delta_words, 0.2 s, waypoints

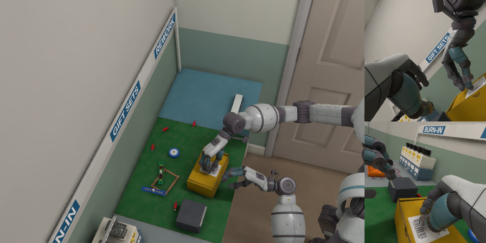R 59 1578 924, -13 91 -38, -85 -30 -43, 3, tips 22 47 153, 30 70 155, 5 70 155. L 135 1526 823, -89 45 -5, 45 87 -20, 40, tips 21 -27 153, 30 -88 155, 5 -88 155. Camera 1686, -4 79 61, 100 5 0

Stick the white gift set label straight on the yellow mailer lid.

R right 1 up 27 away 9 tipnear 1 cw 1 open 9t498494501i500504500m500505500 L right 0t500500500i500501500m500500500
